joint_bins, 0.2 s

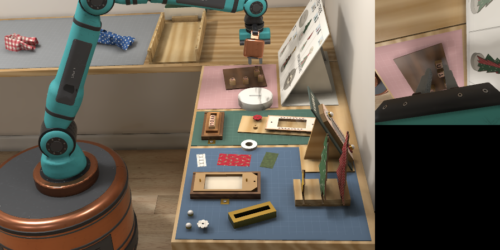R joints -16 19 86 0 75 100, 814 213 860, 0 0 -100, 99 10 0, 29. Camera 983 -1813 1862, -18 83 -53, 98 17 -8

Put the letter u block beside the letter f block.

128 128 128 128 128 128 67
